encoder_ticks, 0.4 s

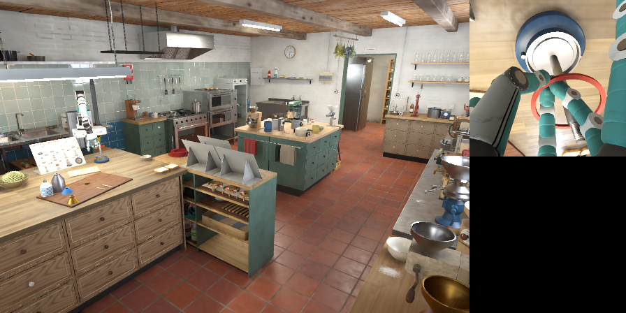R joints 10 28 106 16 43 -72, 596 -45 156, 10 18 -98, 64 75 20, 4, tips 0 -10 147, 96 -31 142, 6 8 147, -7 8 147, -89 -29 145. Torso joints 795. Base. Camera 3813 -869 975, -73 61 -30, 64 77 0
2163,2365,3256,2234,2540,1234,4,0,-10,147,96,-31,142,6,8,147,-7,8,147,-89,-29,145,795,0,0,2048

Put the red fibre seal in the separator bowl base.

2162,2448,3261,2268,2452,1191,0,-1,-3,143,96,-31,143,3,2,143,-5,3,144,-89,-29,145,795,0,0,2048
